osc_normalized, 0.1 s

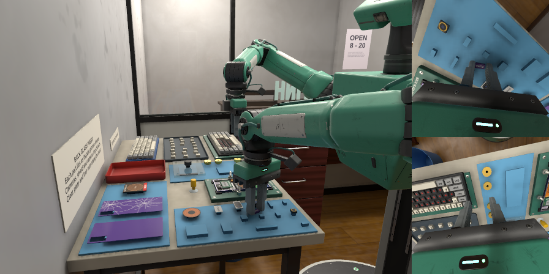R 459 -235 117, 0 0 -100, -2 100 0, 36. L 493 133 20, 0 0 -100, 89 45 1, 22. Base. Camera 692 735 377, -12 -95 -27, -99 13 -1

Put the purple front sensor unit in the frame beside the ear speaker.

[0.000, 0.000, 0.000, 0.000, 0.000, 0.000, 0.34, 0.000, 0.000, 0.000, 0.000, 0.000, 0.000, 0.69, 0.000, 0.000, 0.000]
